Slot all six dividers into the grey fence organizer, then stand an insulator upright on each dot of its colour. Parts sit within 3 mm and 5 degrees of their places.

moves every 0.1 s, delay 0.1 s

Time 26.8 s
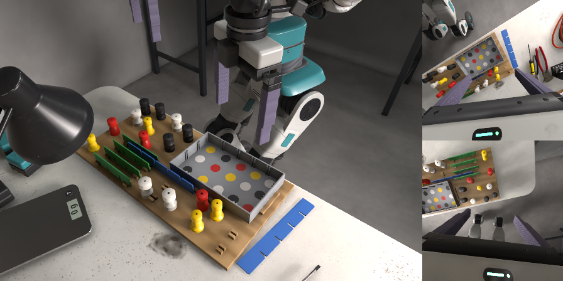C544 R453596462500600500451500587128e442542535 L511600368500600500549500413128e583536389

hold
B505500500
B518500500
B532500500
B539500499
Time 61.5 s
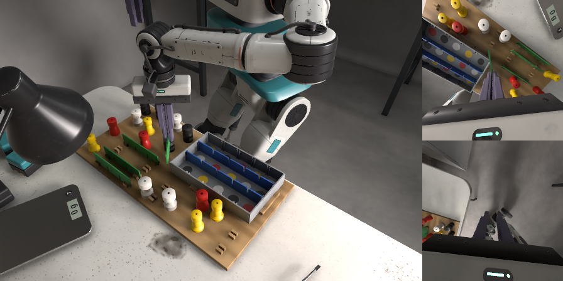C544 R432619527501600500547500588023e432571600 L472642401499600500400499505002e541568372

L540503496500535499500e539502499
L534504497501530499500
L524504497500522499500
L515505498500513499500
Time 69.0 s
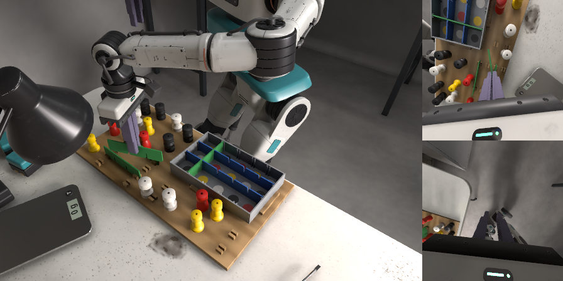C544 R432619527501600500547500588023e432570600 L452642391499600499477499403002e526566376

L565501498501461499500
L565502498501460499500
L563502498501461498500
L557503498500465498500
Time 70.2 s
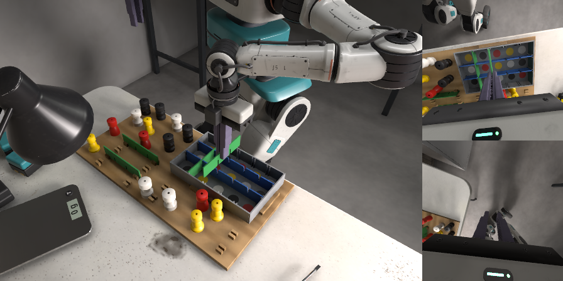C544 R432619527500600500547500588023e432570600 L503646390500600500577500436002e576571374

L500506501
L500512501
L500513501
L500512500
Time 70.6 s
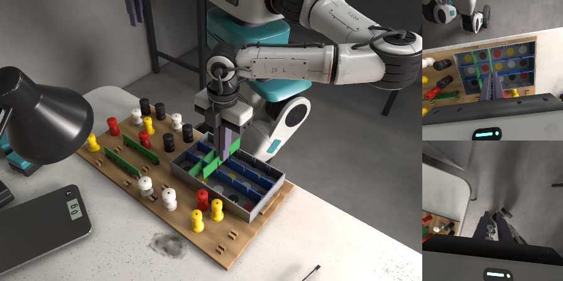C544 R432619527500600500547500588023e432570600 L503649390500600500576500436002e576572374

L500514500
L500517500
L500517500
L500514500e497500498
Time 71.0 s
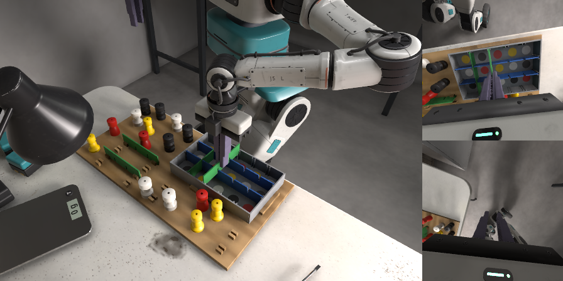C544 R432619527500600500547500588023e432570600 L503655390500600500576500436002e575573374

L500509499e498498499
L500505500
L500503500
hold
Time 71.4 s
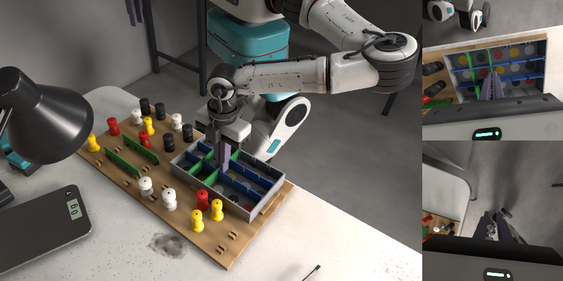C544 R432619527500600500547500588023e432570600 L503659390500600500577500436002e574573374

hold
L500500500500500500511
hold
hold
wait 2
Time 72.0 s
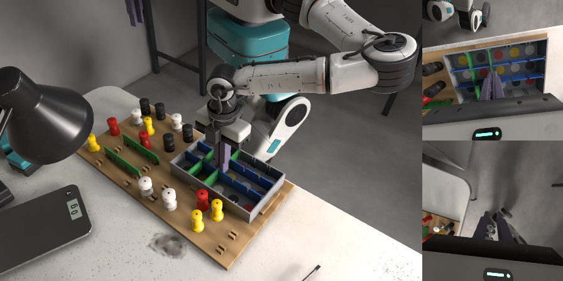C544 R432619527500600500547500588023e432570600 L503660390500600500577500436012e574573374

hold
L500499500
L500494500
L500486500
L500477500
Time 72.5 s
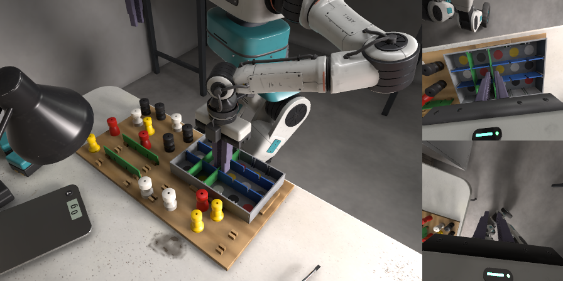C544 R432619527500600500547500588023e432570600 L503658390500600500576500436013e574572374

L498472501
L492478504500505500500
L483487507500512500500
L467493513500523500500
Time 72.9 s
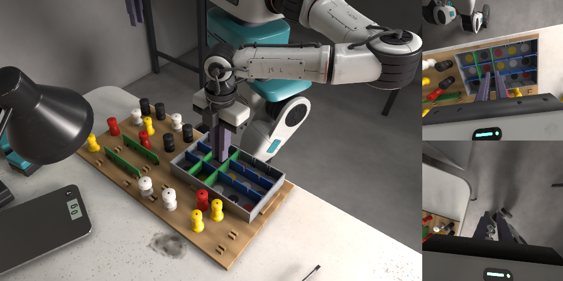C544 R432619527500600500547500588023e432570600 L501648391500600500573500431013e575571374

L454494519500532500500e444490492
L447496522500537500500
L444497523500538500500
L444499524500539500500
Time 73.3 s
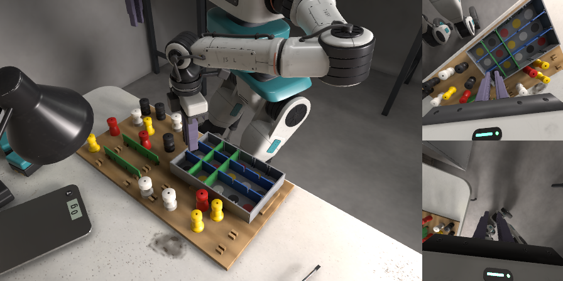C544 R432619527500600500547500588023e432570600 L481646399500600500532500405013e553568371

L444500524500539501500
L444501524500539501500e442500517
L445502523500538501500e446499521
L449504521500535501500
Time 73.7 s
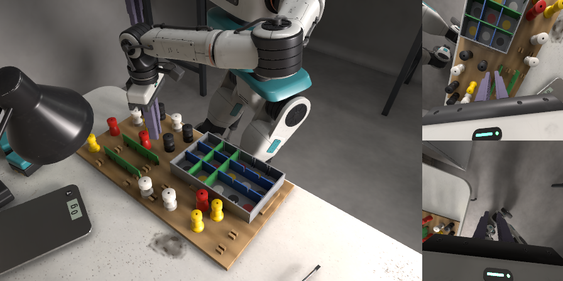C544 R432619527500600500547500588023e432570600 L456646410501600500473500404013e525567376

L457505517500530501500
L470506512500521501500
L482507507500512501500
L491507502500506501500
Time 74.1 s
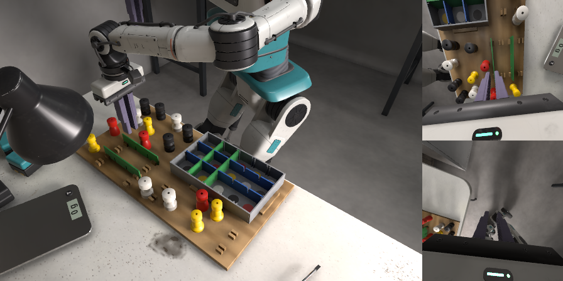C544 R432619527500600500547500588023e432570600 L440648418501600500438500421013e507569386

L497506500
L500504499
hold
hold
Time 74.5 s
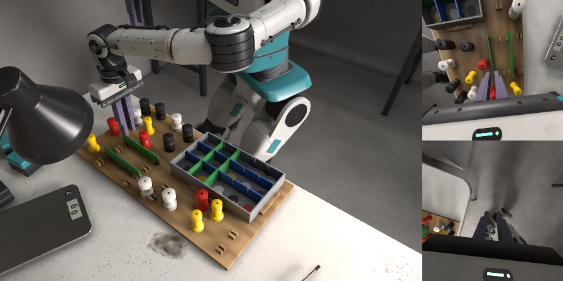C544 R432619527500600500547500588023e432570600 L438650418500600500436500424013e506570387

hold
L500506499
L501513499
L501517500
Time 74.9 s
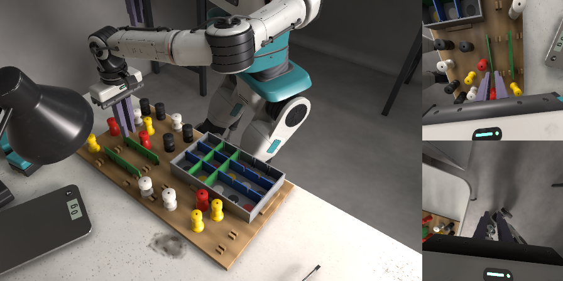C544 R432619527500600500547500588023e432570600 L439652418500600500436500423013e506571387

L500517500
L500515500
L500512499500500500487e499503501
L500509500e499501501
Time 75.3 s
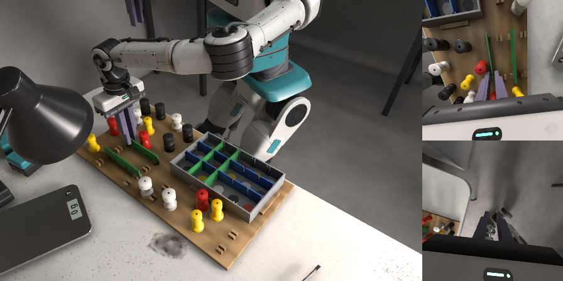C544 R432619527500600500547500588023e432570600 L439659417500600500436500423013e505575387

hold
L500502500
hold
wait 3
L500491500
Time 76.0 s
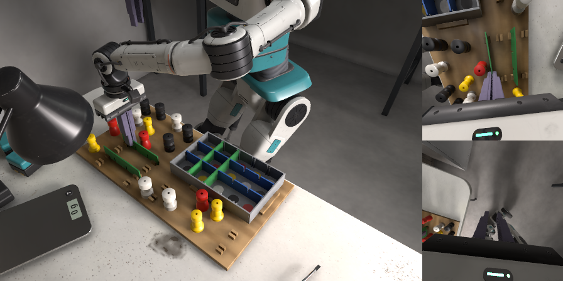C544 R432619527500600500547500588023e432570600 L439660417500600500436500423002e505575388

L500479500
L500465500
L501458499500499500500
L507470496500495500500
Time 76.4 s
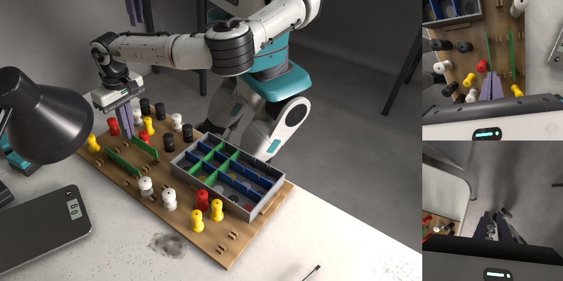C544 R432619527500600500547500588023e432570600 L439652417500600500436500423002e506571387

L515487491500490500500e515491490
L529495482500482500500e528491483
L541496475501474500500
L547497471501469499500
